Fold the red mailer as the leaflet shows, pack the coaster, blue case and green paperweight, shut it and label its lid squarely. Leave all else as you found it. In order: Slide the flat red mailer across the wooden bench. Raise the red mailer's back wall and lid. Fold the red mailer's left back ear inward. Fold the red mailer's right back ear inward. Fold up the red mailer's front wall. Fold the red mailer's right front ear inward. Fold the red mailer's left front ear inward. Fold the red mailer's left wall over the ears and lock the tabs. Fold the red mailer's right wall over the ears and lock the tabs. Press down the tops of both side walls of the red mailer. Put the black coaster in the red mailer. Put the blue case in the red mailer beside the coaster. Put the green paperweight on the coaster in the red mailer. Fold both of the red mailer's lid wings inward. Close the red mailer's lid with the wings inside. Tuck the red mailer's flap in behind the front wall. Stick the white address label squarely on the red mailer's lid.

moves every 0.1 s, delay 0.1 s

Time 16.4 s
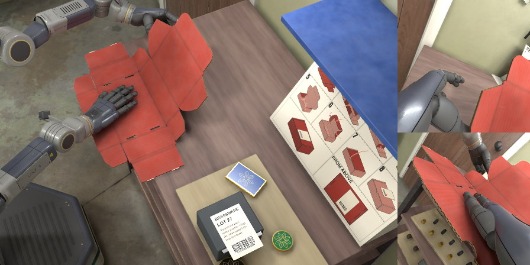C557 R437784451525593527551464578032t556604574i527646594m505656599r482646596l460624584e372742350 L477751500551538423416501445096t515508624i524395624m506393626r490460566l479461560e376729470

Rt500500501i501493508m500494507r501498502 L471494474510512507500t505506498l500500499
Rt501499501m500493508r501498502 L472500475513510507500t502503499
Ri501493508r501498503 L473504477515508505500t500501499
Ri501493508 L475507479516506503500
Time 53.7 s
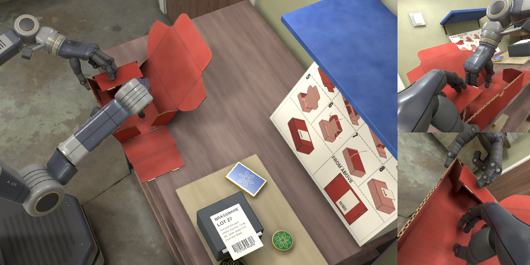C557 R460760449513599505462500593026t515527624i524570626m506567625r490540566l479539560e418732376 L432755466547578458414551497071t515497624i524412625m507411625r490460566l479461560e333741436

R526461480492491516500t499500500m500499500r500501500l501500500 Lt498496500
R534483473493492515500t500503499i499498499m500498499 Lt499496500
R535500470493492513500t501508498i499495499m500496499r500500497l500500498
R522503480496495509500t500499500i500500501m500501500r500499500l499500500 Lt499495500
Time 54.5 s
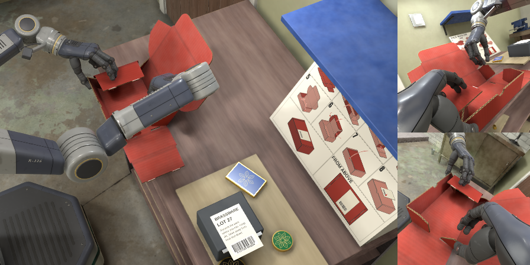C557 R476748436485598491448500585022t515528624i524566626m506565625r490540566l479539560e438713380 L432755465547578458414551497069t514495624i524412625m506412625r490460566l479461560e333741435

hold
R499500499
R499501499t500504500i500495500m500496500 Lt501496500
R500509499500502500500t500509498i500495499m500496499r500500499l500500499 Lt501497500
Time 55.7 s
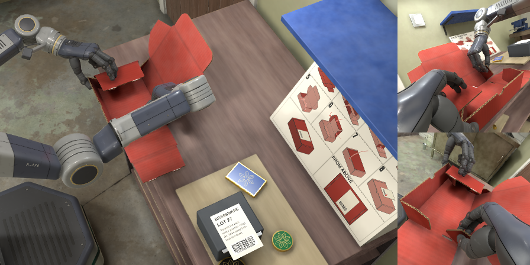C557 R476757436484598492456500590000t516543621i523556624m505555623r490540561l479540555e435717379 L432755465547578458414551497067t516494624i524412625m506411625r490460566l479461560e333741435

R498501500500502499500t502523488m499488494l500500498
R493502499503506493500t502524488i497485494r500501497l500500498
R488504498505512487500 Lt499499501m500504500
R485506499505517485500i497484493l500501498
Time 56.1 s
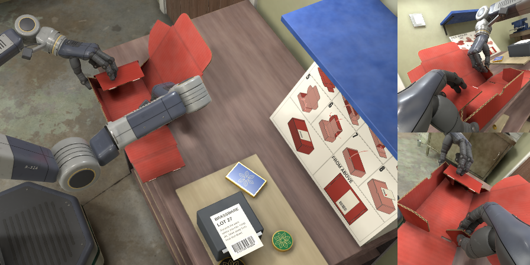C557 R474757437491599496463500593000t516543621i523556624m504555623r491541558l479540553e428725375 L432755466547577458414551497067t516494624i524412625m506412625r490460566l479461560e333741435

R485507501504519484500r499501498
R486509502502521483500 L500501500
R487510504501522483500
R488510505500523483500 L503501504500503501500
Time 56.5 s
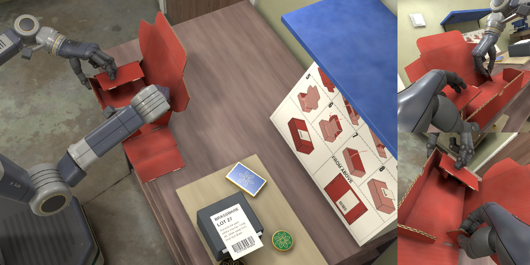C557 R470759438516599501492501600000t515544621i521556624m504555623r490542556l478541551e409737368 L432755466547578458414551497067t515494625i524412625m506412625r490460566l479461560e333741435

R489511506499522484500 L505502507500506502500
R492509505499514490500 L504502506500504502500t499500499m500503501
R495507502499505497500 Lm500502501
hold
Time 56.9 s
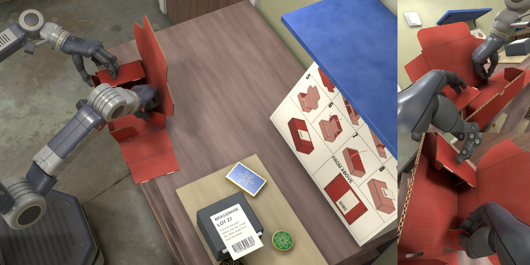C557 R467761440534594494518500598000t515543621i520556625m504554623r490542556l478541551e399740365 L433755468543578456413549502067t515495624i524412625m507414625r490460566l479461560e333742444

Lt499500500m499500501
hold
Lm499500501
L502501502502504503500
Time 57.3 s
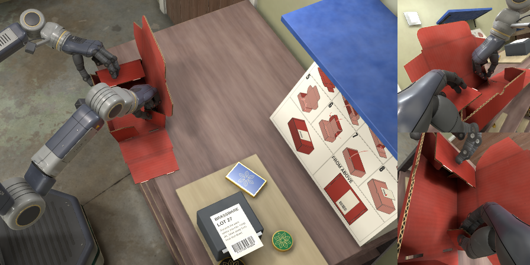C557 R467761440534594494519499598000t515543621i520556625m504554623r490542556l478541551e399740365 L433755468543578456413549502068t515495624i524412625m506413625r490460566l479461560e333742444

L505500507508512508500m499500500
L506501508514515513500
Rt502523488i500483492m501490495r500501500l500501500 L504505504521511517500t501500500
L503508501524510516500m499502501e510491545
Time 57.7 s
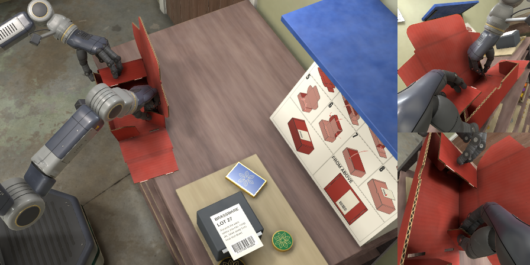C557 R467761440534594494519500598000t516543621i521556625m504553622r490542556l478541551e399740365 L434755471526589463409535523069t514495624i524412625m507409624r490460566l479461560e335741465

R498504499500500501500 L503512503522517510500
R498504501 L503516506517520506500t500496500i500504500m499507502
Rt501525487i494486493 L505518507513514505500
L506519507510511503500t500494500i500506500m499506503
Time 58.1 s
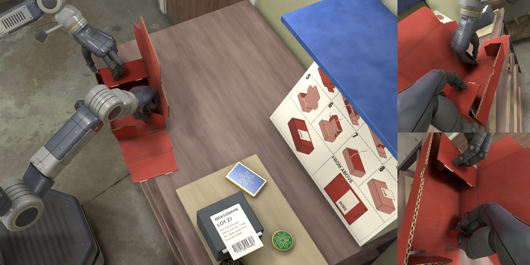C557 R467761439534594494519499598000t516542622i526554624m505553623r490543556l478542551e399740365 L435754473514598488416518551067t515493624i524413625m507409622r490460566l479461560e340737480

L506520508510516500500m499506503
L505518506510520497500t500495500i500506500
L505518505510520496500m499505503
Ri499484493 L505519503511518497500t500496500m499505503
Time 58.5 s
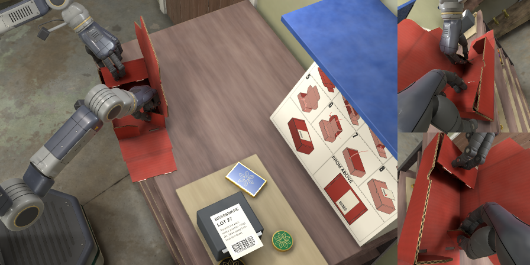C557 R467761439534594494519499598000t515543622i521555624m505553623r490543556l478542551e399741365 L438755476522597496433518572058t515487624i524414625m507414623r490460566l479461560e342734485

L504519502513515497500t500496500i500507500
L503519501515512497500i500507501m499505502
L503520500517509497500t499497500
L503522500519506497500t499497500i501504501m500509501
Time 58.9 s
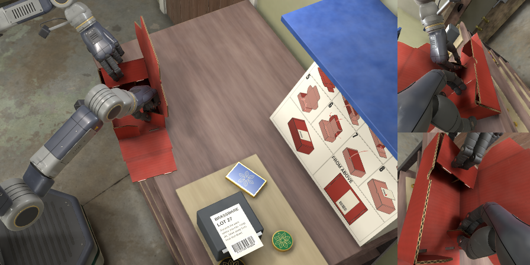C557 R467761439534594494519499598000t515542622i523555624m505553623r490543556l478542551e399741365 L440755476533594504452513586051t516483624i522414624m506419624r490460566l479461560e342734486

L503523500521504499500t500497500i502502501m500503501
L503527500522502501500t500497500m501509501e496503494
L502532502521499503500t500497500m501503501e496504492
L501537505517498505500t500501500i505503502m501508502e498505491
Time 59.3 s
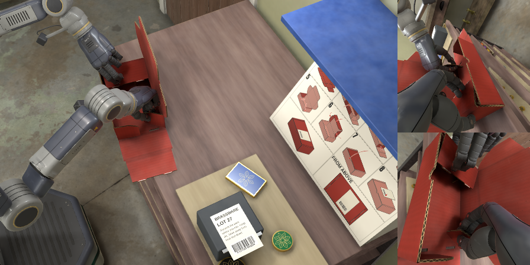C557 R467761439534594494519499598000t515542622i523555624m505554623r490543556l478542551e399740365 L440755474543587523457497590048t515482624i519412624m505426623r490460566l479461560e340735483

R503502502 L503502502500500500500t501492499i505507502m501499501r500500499l500500499
L504502504498500502500m502499501r500500498l500500498
Lm501499500
R498502499500500500500 L499505499t500491499i502506501m500501500r500500498l501500498
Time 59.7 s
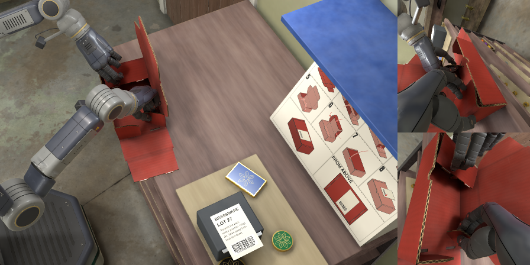C557 R468762440534594494519500598000t515542622i523555624m505553623r490543556l478542551e399741365 L441754474545586524457498590045t515481624i522415625m506427625r490460565l478461559e340736483

Rm500491496 Lt500490498i502507500
Lt501489498i502508500m500502499r500499498l500499498
Lt501488498i502509500m500503499
Lt501487497
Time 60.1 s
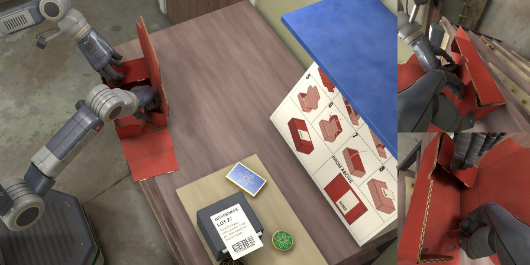C557 R468762440534594494519499598000t515542622i523555624m506554623r490543556l478542551e399741365 L441754475544586525456496590043t515480624i522414625m506429624r490459562l479460556e340735483

Lt501486497i502510500m500502500r500500499
Lt501485497i502511500m500502500l501500499
Lt502484497i501512500m500502500r500500499
Lt502482496m500502499r500500499
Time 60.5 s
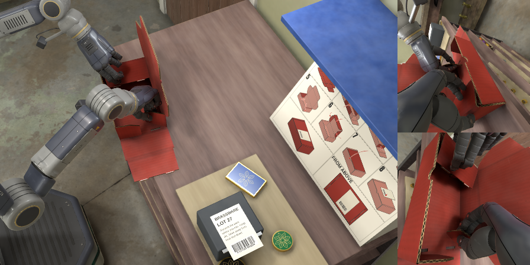C557 R468761440534594494519499598000t515542622i523555624m506554623r490543556l478542551e399741365 L441754475544586526456496590041t515479624i522414625m506432624r490459561l479460555e340735483

Lt502481496i501513499m500503499l500500499
Lt502480495i501514499r500499499
L501506500495501501500t502483496m500501500
L502507504484503501500t501493499i501510500m500494501r500500502l500500502
